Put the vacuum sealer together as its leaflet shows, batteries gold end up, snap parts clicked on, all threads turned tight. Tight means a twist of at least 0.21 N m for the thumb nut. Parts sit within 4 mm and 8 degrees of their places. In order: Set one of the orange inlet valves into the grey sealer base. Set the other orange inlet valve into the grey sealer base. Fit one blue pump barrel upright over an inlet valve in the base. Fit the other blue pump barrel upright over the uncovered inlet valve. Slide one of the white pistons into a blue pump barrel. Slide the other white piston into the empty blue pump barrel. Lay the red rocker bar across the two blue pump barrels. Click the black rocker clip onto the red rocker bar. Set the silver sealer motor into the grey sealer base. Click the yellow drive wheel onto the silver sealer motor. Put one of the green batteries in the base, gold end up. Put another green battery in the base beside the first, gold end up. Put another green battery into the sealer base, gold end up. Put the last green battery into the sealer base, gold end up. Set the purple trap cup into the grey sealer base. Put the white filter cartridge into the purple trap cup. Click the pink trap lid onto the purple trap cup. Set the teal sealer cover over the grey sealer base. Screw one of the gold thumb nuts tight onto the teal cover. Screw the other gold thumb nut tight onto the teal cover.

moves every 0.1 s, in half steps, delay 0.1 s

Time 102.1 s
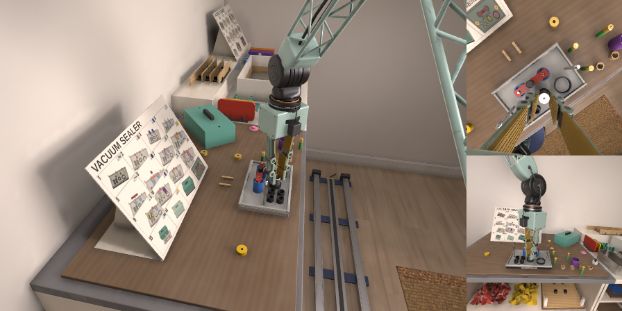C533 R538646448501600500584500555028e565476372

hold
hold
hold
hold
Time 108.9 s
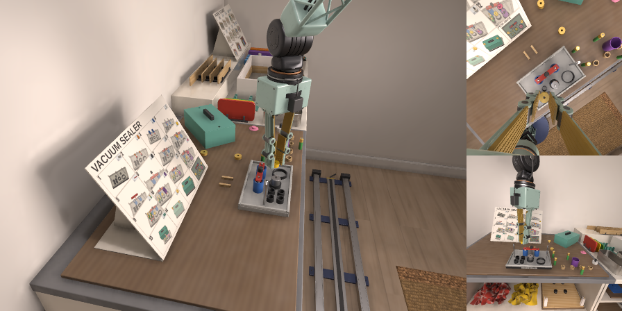C533 R535624440499600498584502555026e569465357

R513558527
R504554507
R502540501
R500526500
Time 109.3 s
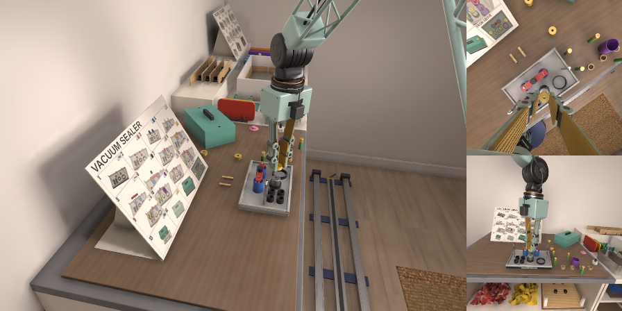C533 R538634448500600499584500555026e568471366

R500516500
R500508500
R500506500
hold
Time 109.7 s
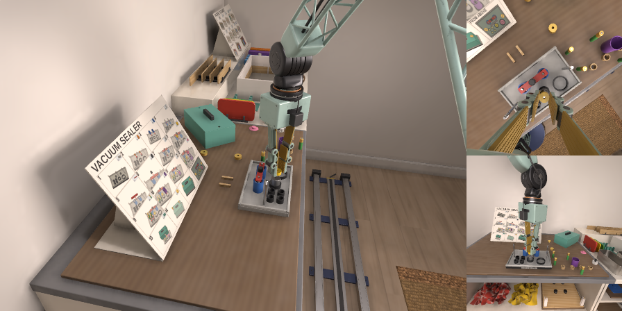C533 R538638448500600500584500555026e567472367

hold
hold
R500504500
R500506500
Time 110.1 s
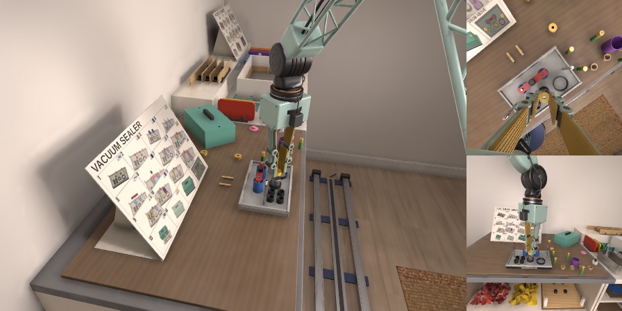C533 R538639448500600500584500555026e567472368

R500508500
R500508500
R500510500
R500510500
